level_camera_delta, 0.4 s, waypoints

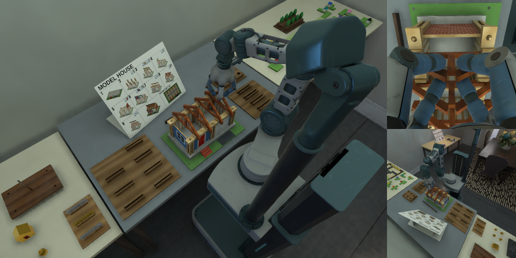R 118 802 745, -1 100 -2, -9 -2 -100, 28, tips 0 -24 157, 23 0 157, 0 23 157, -24 0 157. Base. Camera 1819, 0 82 57, 100 0 0

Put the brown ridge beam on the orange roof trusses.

R495475500500500500502t500499501i501500501m500501500r500500501 B501500500
